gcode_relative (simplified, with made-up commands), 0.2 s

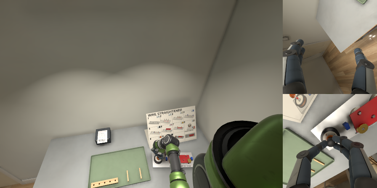R 440 -388 878, -4 -1 -100, -87 -49 4, 12, tips 0 -14 145, 12 14 146, -12 15 147. L 401 277 1104, 73 12 -67, -66 -12 -74, 126, tips 0 75 145, 12 -74 147, -12 -74 147. Base. Camera 105 -44 1838, 67 -39 -63, -51 -86 0

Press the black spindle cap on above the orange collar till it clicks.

T1 G91 G1 X-0.6 Y0.8 Z-5.8 A0.0 B0.4 C0.1 S0.0
